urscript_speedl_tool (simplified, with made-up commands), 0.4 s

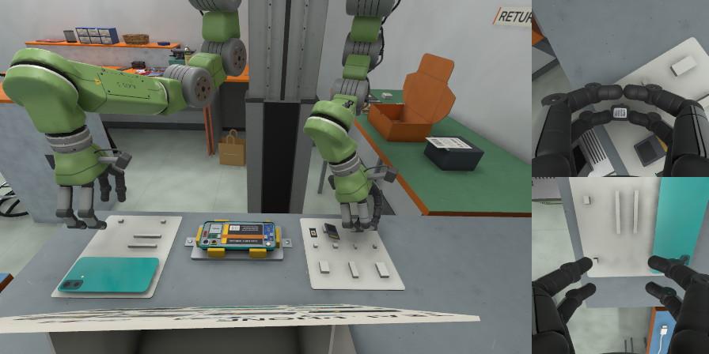R -323 357 384, 0 100 0, 0 0 -100, 64, tips 18 -40 142, 18 40 142, -18 40 142, -18 -40 142. L 247 400 410, 49 86 -15, -51 14 -85, 0, tips 18 10 128, 18 -5 127, -18 -17 131, -18 18 131. Base. Camera 440, 2 57 82, 100 -3 0

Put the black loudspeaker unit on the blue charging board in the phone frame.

right: speedl(in_tool([0.000, 0.000, 0.000, 0.00, 0.00, 0.00]), a=5)
right: rq_move(125)
right: set_thumb([0.000, 0.000, 0.000])
right: set_index([0.000, 0.000, 0.000])
right: set_middle([0.000, 0.000, 0.000])
right: set_ring([0.000, 0.000, 0.000])
left: speedl(in_tool([-0.002, -0.021, -0.003, 0.38, 0.32, -0.98]), a=5)
left: rq_move(255)
left: set_thumb([0.000, 0.000, 0.000])
left: set_index([0.000, 0.000, 0.000])
left: set_middle([0.000, 0.000, 0.000])
left: set_ring([0.000, 0.000, 0.000])
set_base([0.000, 0.000, 0.000])
